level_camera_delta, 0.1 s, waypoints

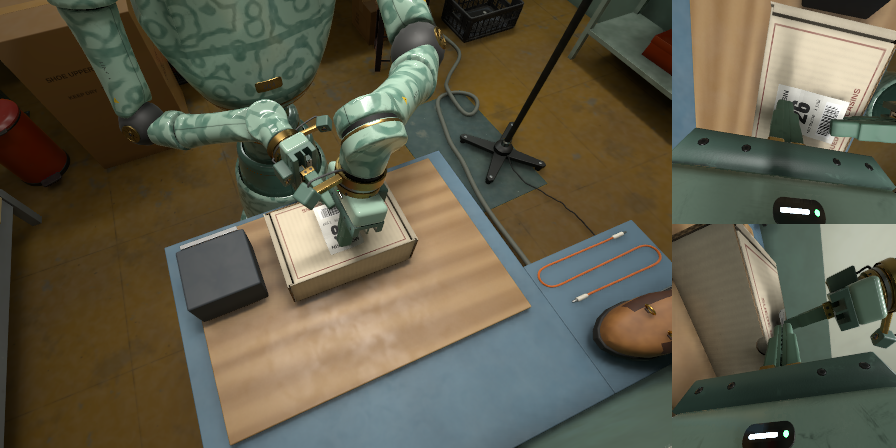R -23 525 334, 58 12 -80, 6 -99 -10, 0. L 1 523 265, -15 97 -21, -36 14 92, 0. Base. Camera 635, -2 87 49, 100 2 0

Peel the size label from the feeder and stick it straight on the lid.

R499500502500500500510 L500506499500499502500 B500500500
